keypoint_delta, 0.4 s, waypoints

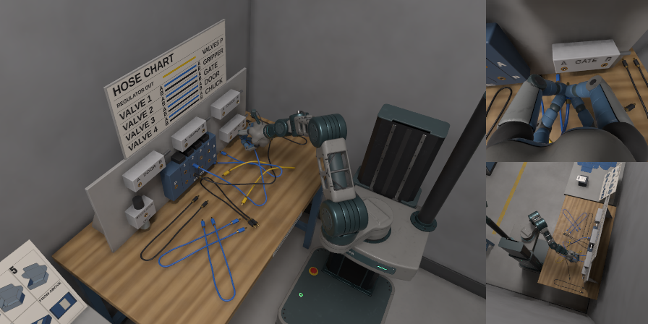R 17 1015 1227, -60 62 50, 79 55 27, 13, tips 0 -11 151, 6 0 149, 0 21 156, -14 0 154. Base. Camera 1146, 1 69 73, 100 -1 0

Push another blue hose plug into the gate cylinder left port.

R483508522500508485478494481t500512493i484500489m500466478r528500481 B500500500
